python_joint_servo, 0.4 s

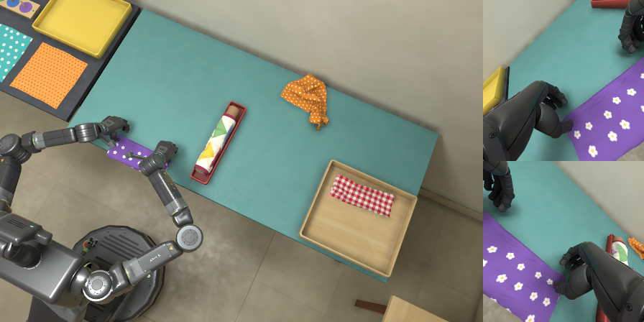R joints 88 37 -79 96 57 -71 54, 592 -121 30, -6 5 -100, 99 15 -5, 36, tips 15 21 124, 21 72 125, 4 72 125, -13 73 122, -28 75 109. L joints 80 30 -68 94 49 -79 53, 597 87 31, -6 -5 -100, -99 13 5, 35, tips 15 -22 124, 21 -72 125, 4 -72 125, -13 -73 121, -28 -74 109. Torso joints 186. Base. Camera 291 -616 1626, 25 11 -96, 43 -90 1
right.servo_j([1.536, 0.650, -1.386, 1.684, 0.990, -1.237, 0.938])
right.gripper.move(0.036)
right.move_thumb(0.015, 0.021, 0.124)
right.move_index(0.021, 0.072, 0.125)
right.move_middle(0.004, 0.072, 0.125)
right.move_ring(-0.013, 0.073, 0.122)
right.move_little(-0.028, 0.075, 0.109)
left.servo_j([1.403, 0.519, -1.194, 1.637, 0.857, -1.379, 0.920])
left.gripper.move(0.035)
left.move_thumb(0.015, -0.022, 0.124)
left.move_index(0.021, -0.072, 0.125)
left.move_middle(0.004, -0.072, 0.125)
left.move_ring(-0.013, -0.073, 0.121)
left.move_little(-0.028, -0.074, 0.109)
torso.move(0.186)
base.move(0.000, 0.000, 0.000)

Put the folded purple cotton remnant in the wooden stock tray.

right.servo_j([1.533, 0.651, -1.387, 1.688, 0.973, -1.229, 0.945])
right.gripper.move(0.042)
right.move_thumb(0.015, 0.018, 0.124)
right.move_index(0.021, 0.075, 0.125)
right.move_middle(0.004, 0.076, 0.125)
right.move_ring(-0.013, 0.075, 0.122)
right.move_little(-0.028, 0.078, 0.109)
left.servo_j([1.397, 0.524, -1.194, 1.647, 0.839, -1.366, 0.927])
left.gripper.move(0.042)
left.move_thumb(0.015, -0.018, 0.124)
left.move_index(0.021, -0.075, 0.125)
left.move_middle(0.004, -0.075, 0.125)
left.move_ring(-0.013, -0.076, 0.121)
left.move_little(-0.028, -0.078, 0.109)
